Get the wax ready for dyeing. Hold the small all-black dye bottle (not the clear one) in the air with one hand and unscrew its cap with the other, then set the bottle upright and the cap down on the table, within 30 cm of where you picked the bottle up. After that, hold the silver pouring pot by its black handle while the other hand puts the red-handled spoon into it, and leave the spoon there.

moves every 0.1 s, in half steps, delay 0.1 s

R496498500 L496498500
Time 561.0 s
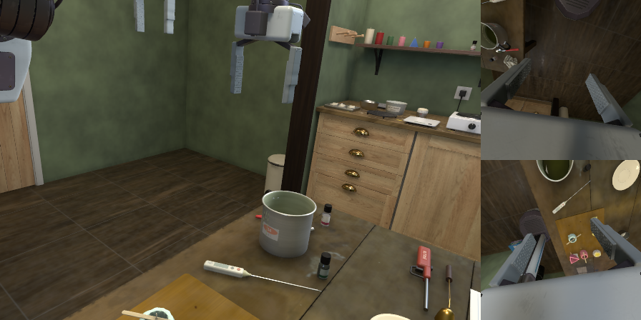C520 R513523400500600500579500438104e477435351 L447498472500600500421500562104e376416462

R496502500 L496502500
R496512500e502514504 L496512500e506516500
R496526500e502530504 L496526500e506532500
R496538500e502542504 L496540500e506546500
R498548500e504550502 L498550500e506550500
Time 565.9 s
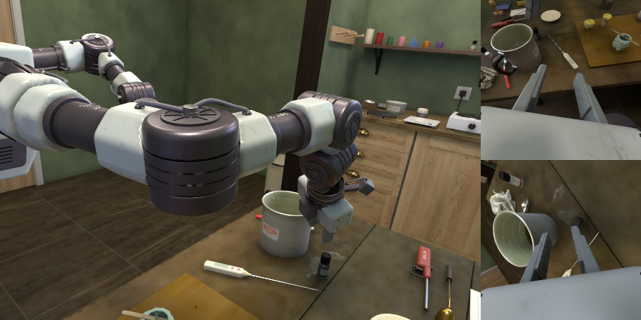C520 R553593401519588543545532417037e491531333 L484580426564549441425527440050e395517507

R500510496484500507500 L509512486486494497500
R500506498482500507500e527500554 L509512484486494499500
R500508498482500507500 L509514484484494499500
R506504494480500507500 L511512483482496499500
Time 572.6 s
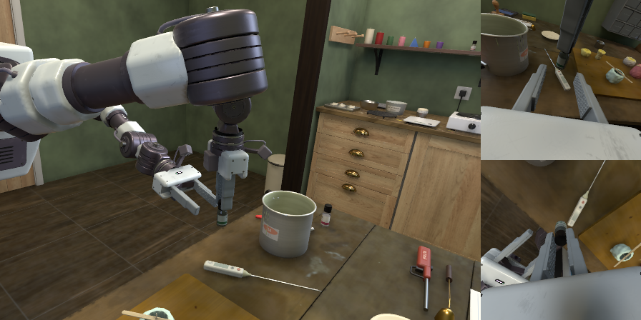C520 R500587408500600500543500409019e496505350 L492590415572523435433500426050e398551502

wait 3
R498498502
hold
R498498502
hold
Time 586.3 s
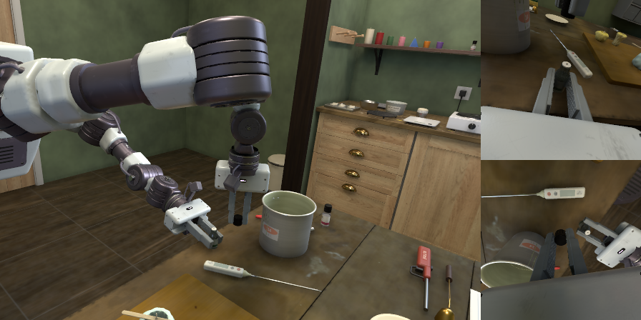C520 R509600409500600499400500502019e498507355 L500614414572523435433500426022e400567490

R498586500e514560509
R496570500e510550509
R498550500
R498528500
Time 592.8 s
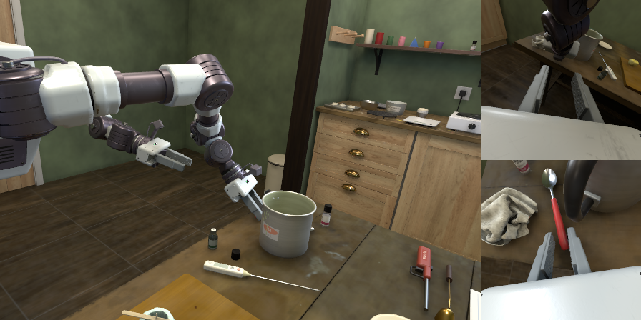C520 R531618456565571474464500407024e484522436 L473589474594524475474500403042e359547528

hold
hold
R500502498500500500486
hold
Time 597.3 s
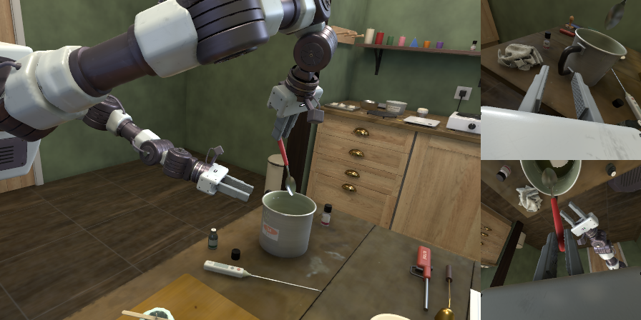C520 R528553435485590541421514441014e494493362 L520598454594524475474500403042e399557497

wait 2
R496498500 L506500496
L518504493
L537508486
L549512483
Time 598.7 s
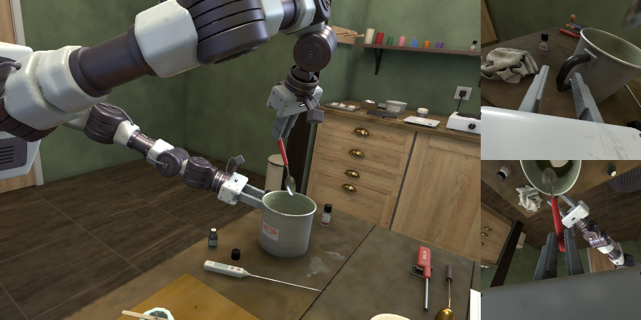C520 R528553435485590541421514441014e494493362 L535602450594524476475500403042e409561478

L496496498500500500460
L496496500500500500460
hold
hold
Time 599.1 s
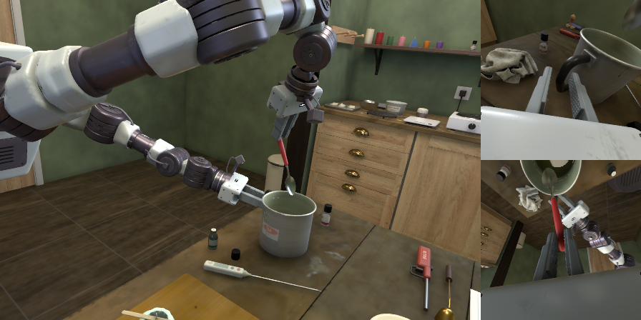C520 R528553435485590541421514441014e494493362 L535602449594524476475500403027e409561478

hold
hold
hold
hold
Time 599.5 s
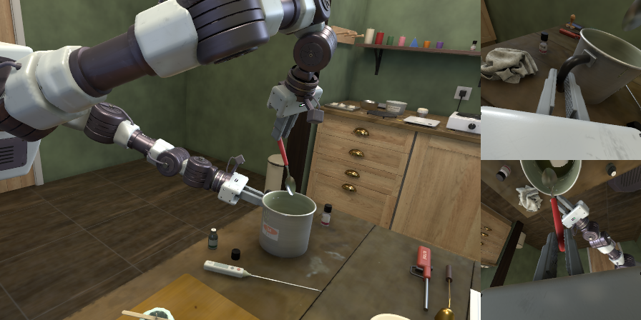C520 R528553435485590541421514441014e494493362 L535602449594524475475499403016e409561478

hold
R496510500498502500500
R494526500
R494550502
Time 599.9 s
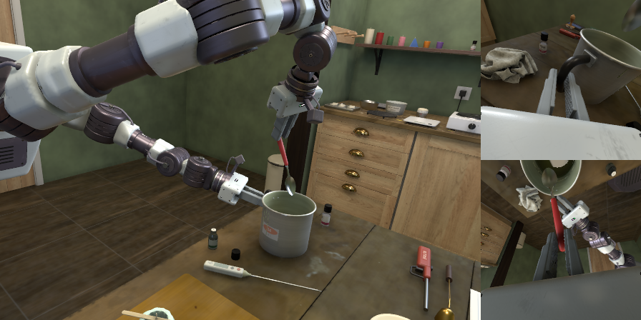C520 R528553435486590541420514441014e495493362 L535602449594524475475499403016e409561478

R494570502498500498500
R494584502
R494588502498502498500
R492584502e518554501
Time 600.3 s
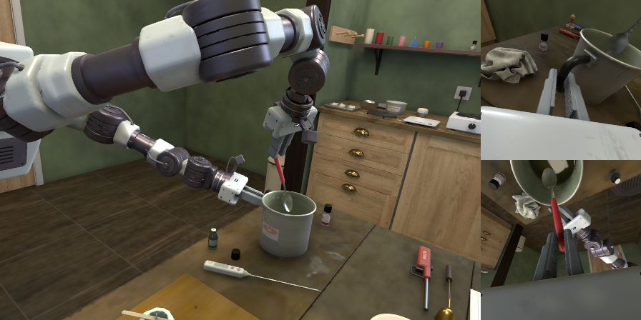C520 R528566435486591539420514441014e497500360 L535602449594524475475499403016e409561478

R492574502498502500500e516550505
R494560502
R496542502500500498500
R496524500
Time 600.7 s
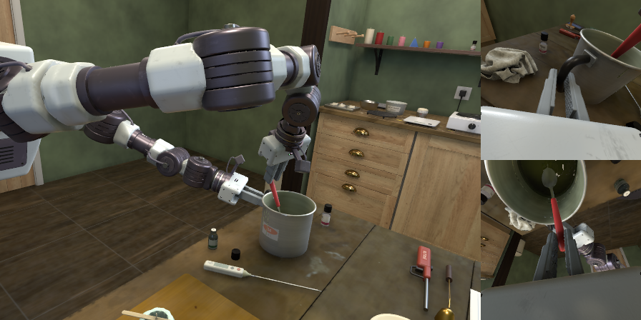C520 R527583436487591538420513442014e500510359 L535602449594524475475499403016e409561478

R496514498
R496506498
hold
hold
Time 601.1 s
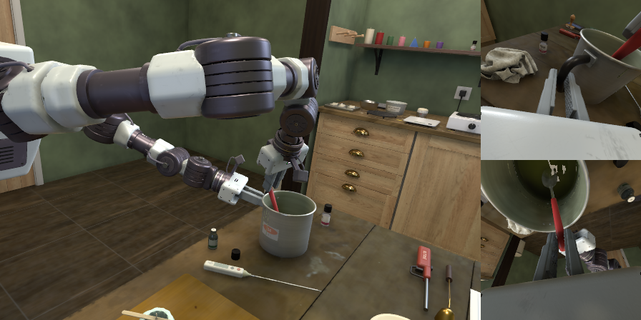C520 R527586436487591539420513442014e500511358 L535602449594524475475499403016e409561478

hold
hold
hold
hold
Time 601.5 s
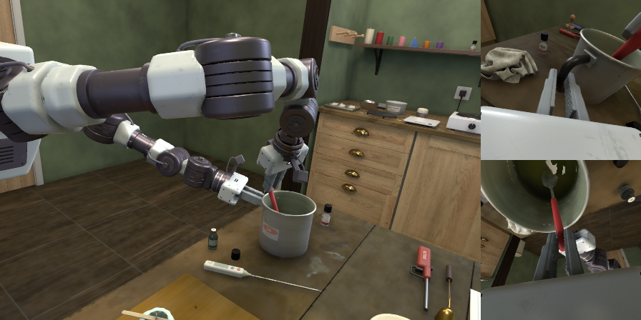C520 R527586436487591538420513442014e500511358 L535602449594524475475499403016e409561478

R498496500
hold
hold
hold
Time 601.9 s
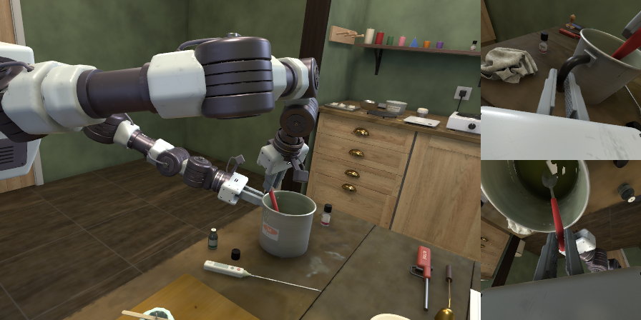C520 R527586436487591538420513442014e500511359 L535602449594524475475499403016e409561478

R496498500500500500517
hold
hold
hold
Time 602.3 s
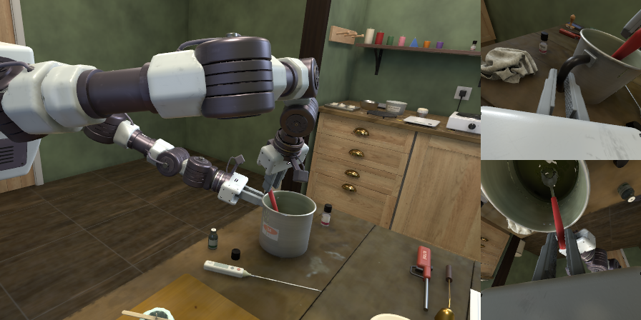C520 R527586436487591538420513442019e500511359 L535602449594524475475499403016e409561478

hold
hold
R498492498 L496498500502500500526
R498482496
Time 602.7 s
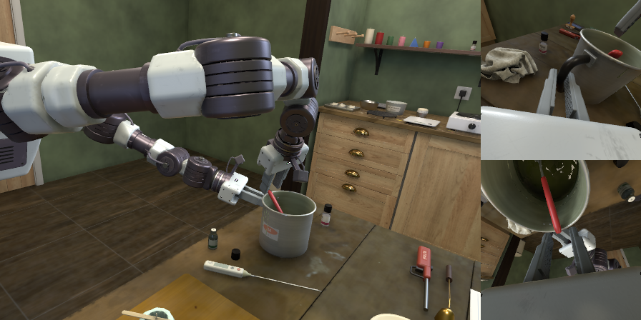C520 R527586436487591538420513442031e500511359 L535602449594524475475499403016e409561478

R501466490
R501446484
R503430480
R503422478
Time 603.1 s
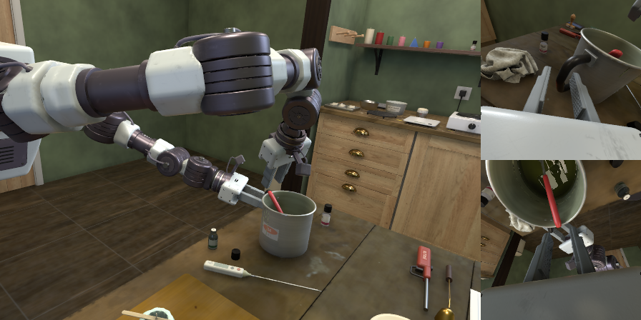C520 R528580434487591539420513441031e499509358 L535603449594524475475499403040e409561478

R503424478 L492496500
R503430480 L488494503
R503444486e491462514 L473490509
R501464490 L451482511
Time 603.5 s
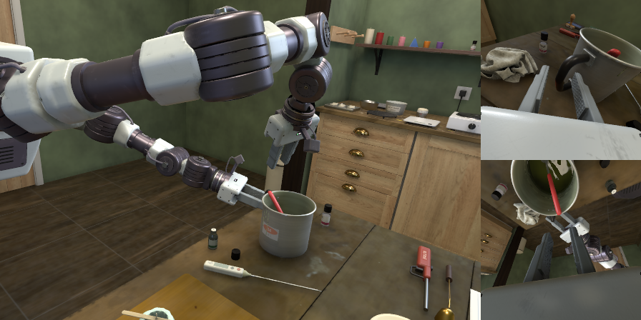C520 R529566430487591539420514442031e497504357 L534602449594524475475500403042e409561480

R498482496 L431476518
R494492498 L423472520
L431476516
L449482509
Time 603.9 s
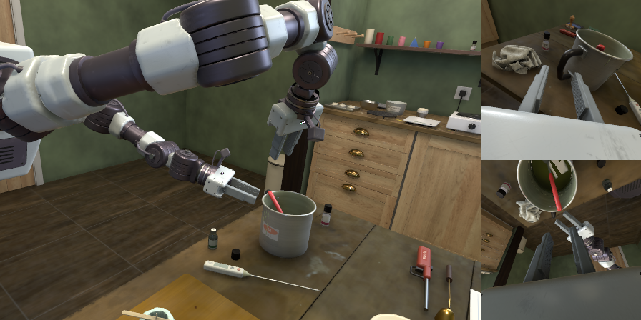C520 R529561429487591539420513442031e496500357 L523599453594524476475500403042e401557495

L470490504
L486494501
hold
hold
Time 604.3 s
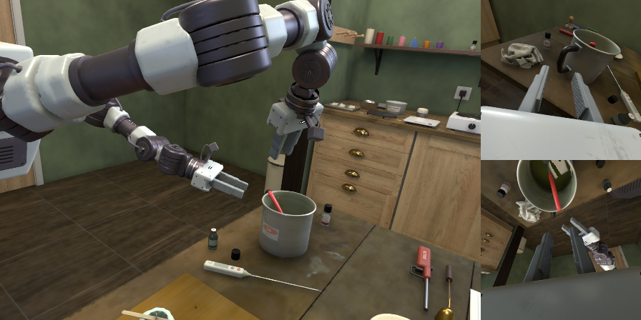C520 R529561429487591538420513442031e496500357 L516596454594524476475500403042e397555501

hold
hold
hold
hold
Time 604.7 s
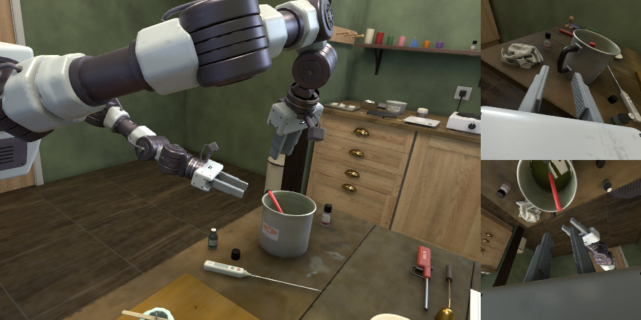C520 R529561429487591538420513442031e496500357 L516596454594524475475500403042e397555501

hold
hold
hold
hold
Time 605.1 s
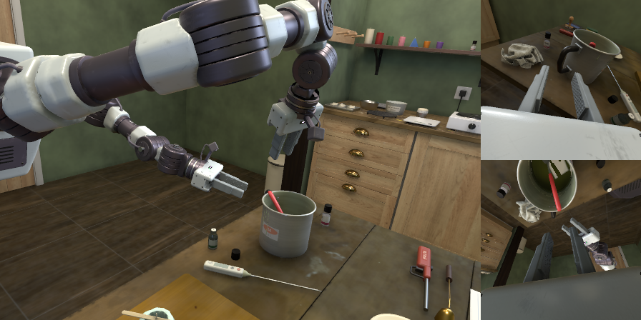C520 R529561429487591538420513442031e496500357 L516596454594524475475500403042e397555501

hold
hold
hold
hold
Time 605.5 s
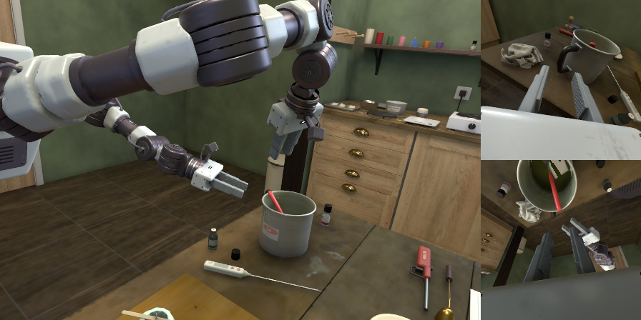C520 R529561429487591538420513442031e496500357 L516596454594524475475500403042e397555501

hold
hold
hold
hold
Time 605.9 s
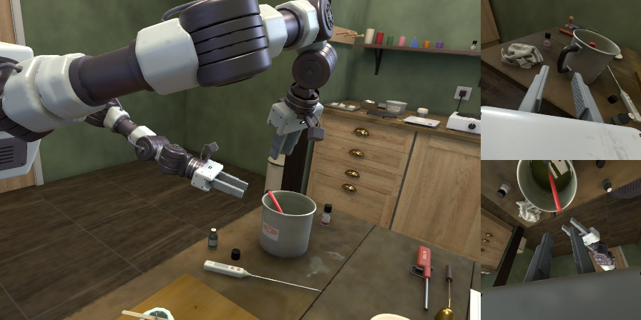C520 R529561429487591538420513442031e496500357 L516596454594524475475500403042e397555501

done
